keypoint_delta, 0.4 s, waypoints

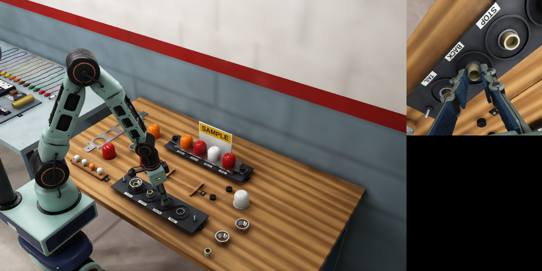R -163 1127 1129, 16 99 7, -40 0 92, 23. Base. Camera 1190, 0 59 81, 100 1 0

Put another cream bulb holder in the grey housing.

R500502501504500487494500511 B500500500
